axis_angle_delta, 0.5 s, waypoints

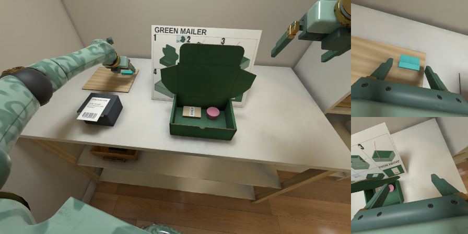R 620 -160 293, 50 6 -87, 13 -99 0, 110. L 732 501 42, 61 15 -78, 23 -97 0, 85. Base. Camera 179 25 474, 60 21 -77, 33 -94 0

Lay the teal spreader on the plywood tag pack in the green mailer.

right position: 0.0 0.0 0.0
left position: 0.7 0.0 -0.8; rotation: 0.04 0.11 -0.99 0.4
base: 0.0 0.0 0.0
